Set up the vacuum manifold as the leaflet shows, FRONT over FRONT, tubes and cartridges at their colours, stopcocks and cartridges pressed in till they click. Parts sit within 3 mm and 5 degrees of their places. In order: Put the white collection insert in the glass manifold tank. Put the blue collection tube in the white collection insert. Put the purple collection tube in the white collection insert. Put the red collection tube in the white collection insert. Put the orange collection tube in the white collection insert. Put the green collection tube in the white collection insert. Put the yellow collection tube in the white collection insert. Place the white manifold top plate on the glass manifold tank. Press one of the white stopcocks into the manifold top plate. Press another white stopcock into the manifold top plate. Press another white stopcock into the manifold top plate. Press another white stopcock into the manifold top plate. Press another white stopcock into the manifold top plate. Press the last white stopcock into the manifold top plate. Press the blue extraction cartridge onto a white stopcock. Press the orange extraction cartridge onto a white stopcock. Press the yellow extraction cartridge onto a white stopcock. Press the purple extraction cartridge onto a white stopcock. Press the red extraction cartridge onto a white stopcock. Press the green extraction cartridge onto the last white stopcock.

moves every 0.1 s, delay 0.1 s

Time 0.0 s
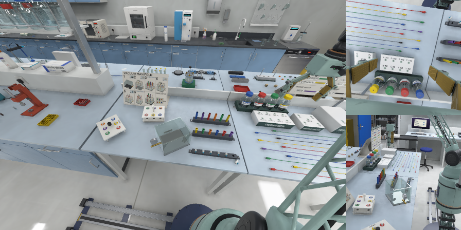C546 R694610394500600500401500514176e625474313 E509546

hold
B500502500
B500507500
B500515500
B500523500
B500530500
B499537500
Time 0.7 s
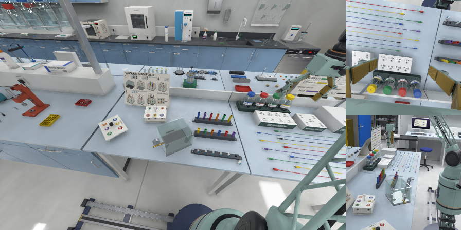C546 R694610394500600500401500514176e623474313 E508546

B499544499
B500550499
B500555500
B499560500
B499564499
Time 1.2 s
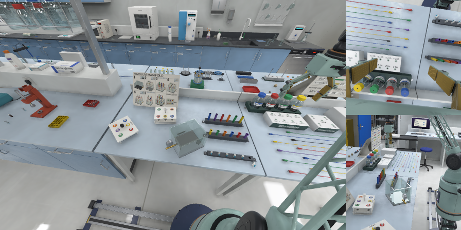C546 R694610394500600500401500514176e622474314 E508546

B500567499
B500569500
B499571500
B499572499
B499572499
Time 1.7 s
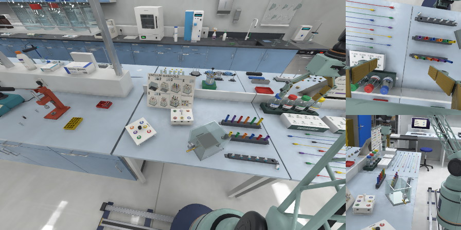C546 R694610394500600500401500514176e621474314 E509546

B499571500
B499569500
B499567499
B499563499
B500559499
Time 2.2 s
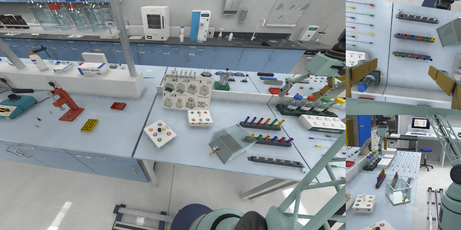C546 R694610394500600500401500514176e625474313 E509546

B500554500
B499549500
B499543500
B500536500
B500529500
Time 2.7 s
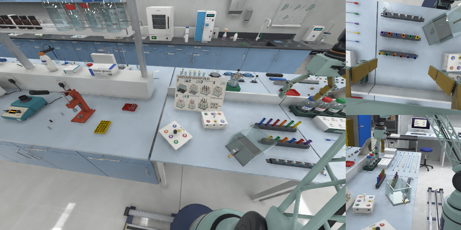C546 R694610394500600500401500514176e623474313 E509546

B499521500
B499513500
B500506500
hold
hold
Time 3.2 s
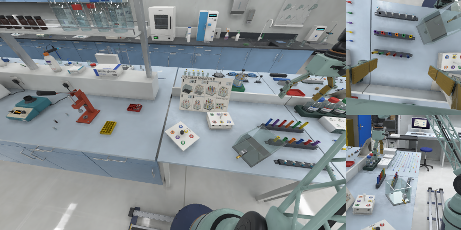C546 R694610394500600500401500514176e625474313 E509546

hold
hold
E499500
E484501
E456502
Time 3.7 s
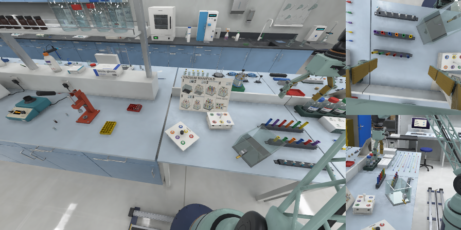C546 R693610396500600500401500513176e624474314 E508546

E421504
E392505
E378506
E383506
E406505
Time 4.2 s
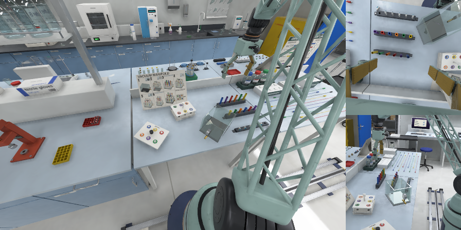C547 R592610465500600500407500464176e571474361 E479547

E441503
hold
hold
hold
hold
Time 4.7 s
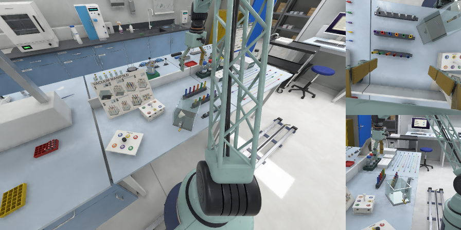C548 R543609478500600500416500446176e543473372 E467548

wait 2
R500501497500504500500
R499503492500509500500
R498505484500517500500
R497507477500524500500
R497508471500530500500
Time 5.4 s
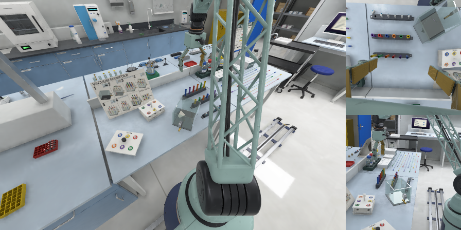C548 R542611474500600500408500461176e543471368 E467548

R496509468500533500500
R496510467500535500500
R496510467499535500500
R496509467499534500500
R496510468499534501500
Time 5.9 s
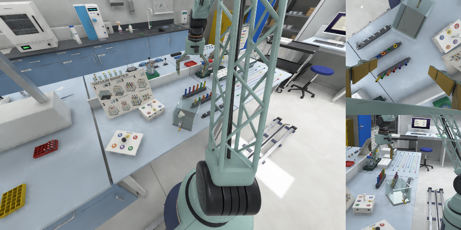C548 R540616457500600501402500521176e542464358 E467548

R496510467499534501500
R496510467499534500500
R495509467499535500500
R496510467499535500500
R497510468499534501500
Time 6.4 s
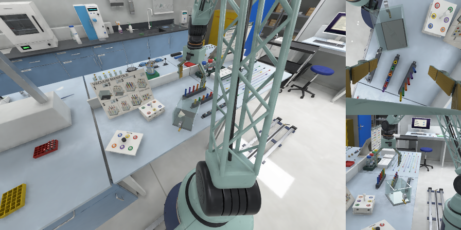C548 R538621442500600502429499571176e541460351 E467548

R496510467499534501500
R496510467498534501500
R496510467498535500500
R496510468499535500500
R496510468499534500500
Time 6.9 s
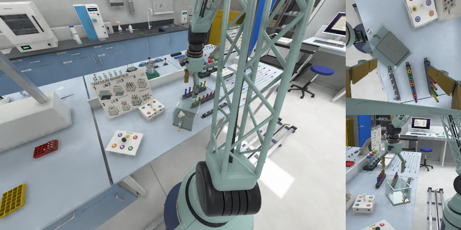C548 R536627424500600501491499600176e540455342 E467548

R496508470499531501500
R497508474499527501500
R497506480499520500500
R498504488499512500500
R499501495499505500500
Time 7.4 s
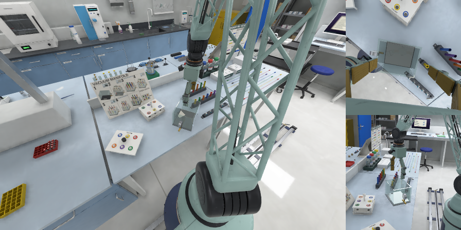C548 R534631411500600502539498592176e539453337 E467548

hold
R500500500499500500500
hold
hold
hold
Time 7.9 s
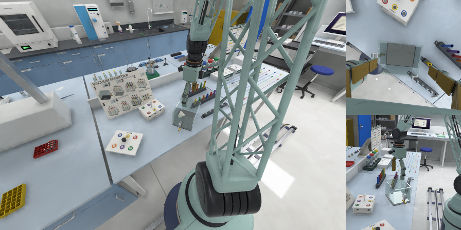C548 R534631410500600501541499591176e539453337 E467548

R500494500
R499487500500498500500
R494479500500494500500
R488478502500488500460
R480485505499479500460
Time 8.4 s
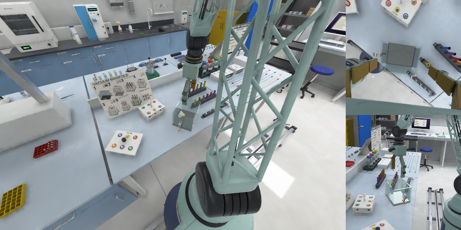C548 R532624410500600501533499594175e538451332 E467548

R474496506499472500460
R469505507499468500460
R468506506500466501460
R467506506500465501460
R467507506500464501460
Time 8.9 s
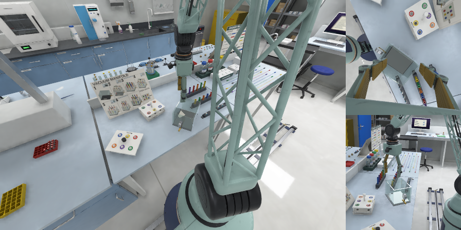C548 R517624413501600500477500597107e531453335 E467548

R466507507500464501460
R467506507500465502460
R467506507500465502472
R466507507500465502500
R466506506500465502500
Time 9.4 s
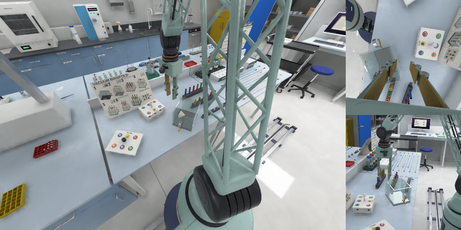C548 R500628417501600500423501564050e522456341 E467548

R467506506500465502500
R467507507500465501500
R467507507500465501500
R467507506500464501500
R467507507500464502500
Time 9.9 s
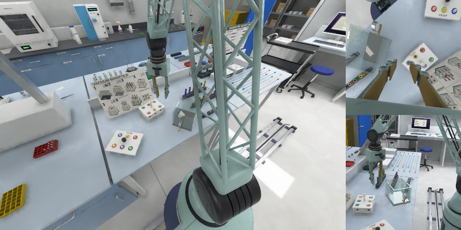C548 R483631420502600499400502506050e513460346 E467548

R467506507500465502500
R467506507500465502500
R468507506500466501500
R470509505501468502500
R476517504501475502500
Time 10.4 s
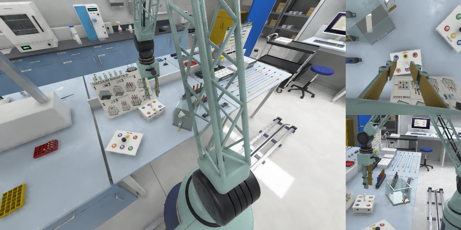C548 R466635423501600499416501446050e503466351 E467548

R483522503501482502500
R491522502500490501500
R496517501
R500509500
hold
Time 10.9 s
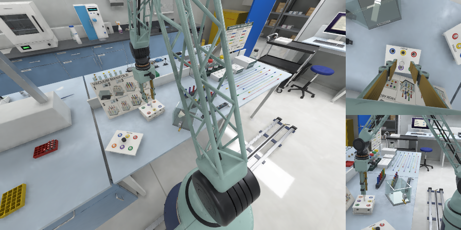C548 R461644424501600499426500432050e498471356 E467548

R500500500
hold
hold
hold
R500504501
R500509502
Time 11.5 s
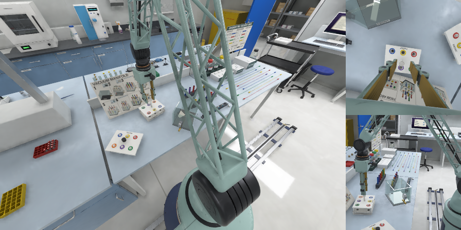C548 R461644424500600500426500433050e498471357 E467548

R501515503
R501518504
R501517504
R500513503501501500500
R500505501
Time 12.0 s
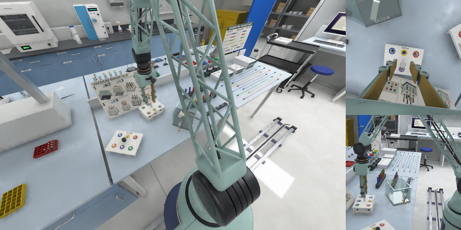C548 R462652426500600499426500433050e496475362 E467548

hold
hold
R500500500500500500460
R500500500500500500460
R500500500500500500460
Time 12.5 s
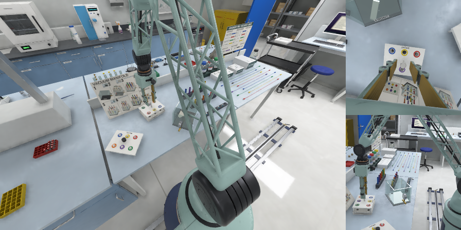C548 R462652426500600500425500433038e496475362 E467548

R501500500500500500461
hold
hold
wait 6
R500495501
R500487501
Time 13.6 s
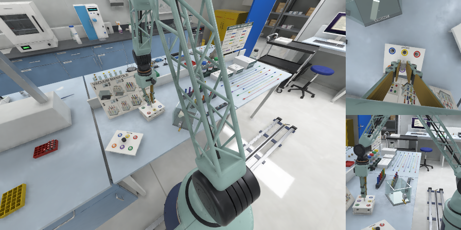C548 R462652426500600500425500433021e496475361 E467548

R500472500
R500459500
R502449499500501500500
R504445499500504500500
R509446497500510500500
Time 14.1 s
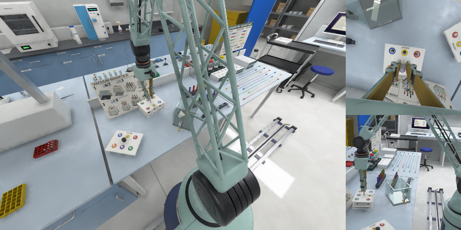C548 R462635426500600500425500434021e502465350 E467548

R515450496500517500500
R523462494500525500500
R528473492499530500500
R531486491499533500500
R532493491499535499500
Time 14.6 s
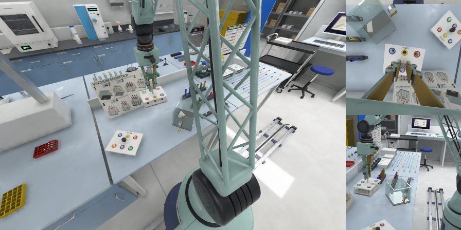C548 R472615423499600500405499469021e513456338 E467548

R532497491500535499500
R532499490500535499500
R532499490499535499500
R532499491499535499500
R532499491499534499500
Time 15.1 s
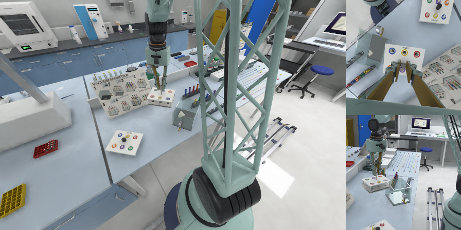C548 R489614418499600500405499532021e522453333 E467548

R532498490500534499500
R532499490500534499500
R532498490499534499500
R532499491499535499500
R532499491499535498500
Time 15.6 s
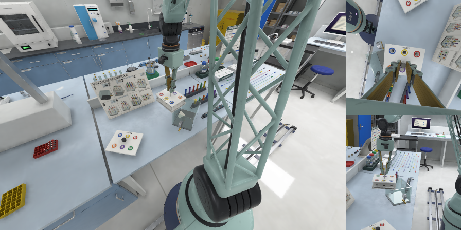C548 R505613413499600501442499581021e530450327 E467548

R531499490499535498500
R532498490499534499500
R532499490500534499500
R532499491500534499500
R529498491499532498500
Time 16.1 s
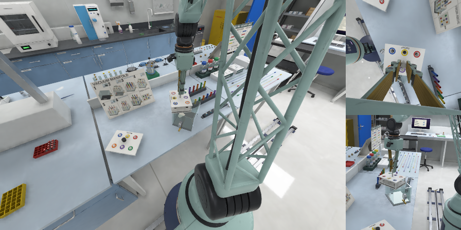C548 R522614408499600501501499600021e536448323 E467548

R526498492499528499500
R518499495499520499500
R512499497500513499500
R505499499500506498500
hold
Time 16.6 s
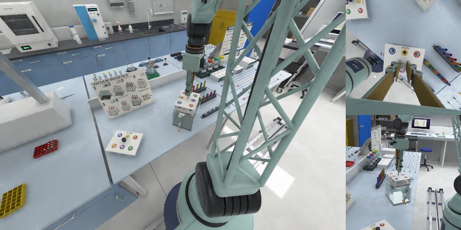C548 R532613405499600500538500592021e540447321 E467548

hold
hold
hold
R499503500
R499507500
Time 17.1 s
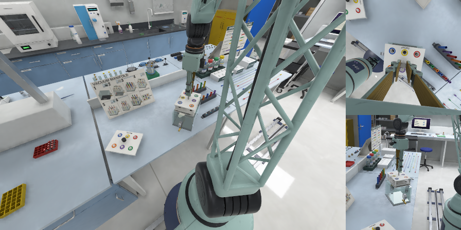C548 R532614405500600500540500592021e539447321 E467548

R499510500
R500511500
R500510500
R500508500
R500504500
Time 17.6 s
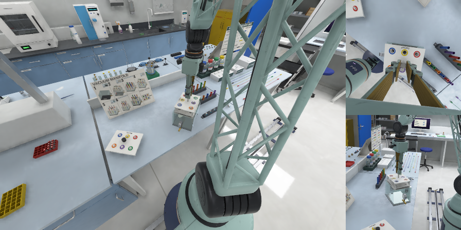C548 R532620405500600500540500592021e539448325 E467548

hold
hold
hold
R500505500
R500513500
R500526500
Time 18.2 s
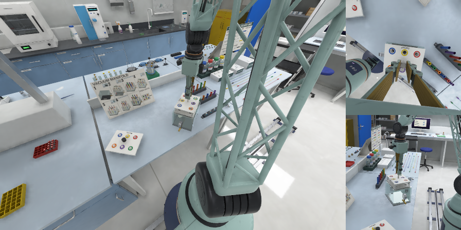C548 R532621406500600500540500592021e539449326 E467548

R500535499
R500542500
R500542499
R500537499
R500529499
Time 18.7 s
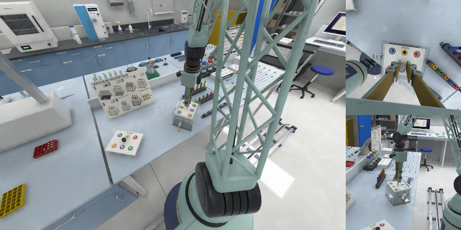C548 R532641405500600500540500592021e537457345 E467548

R500519500
R500511500
R500505500
hold
hold
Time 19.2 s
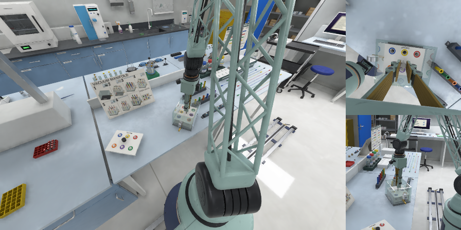C548 R532649405500600500540500592021e537460351 E467548

R500500500500500500519
hold
hold
hold
R500499500
